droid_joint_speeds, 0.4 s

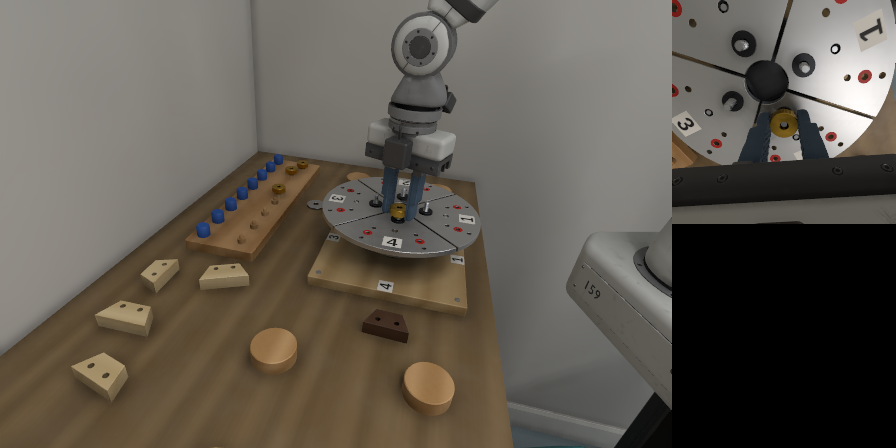R joints 25 19 128 0 33 105, 420 -168 117, 0 0 -100, -76 65 0, 27. Torso joints 554. Base. Camera 575 338 388, -10 -86 -51, -99 9 6

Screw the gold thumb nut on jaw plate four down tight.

[0.01, 0.00, 0.00, 0.01, -0.01, 2.17, 1.00, 0.000, 0.000, 0.000, 0.000]
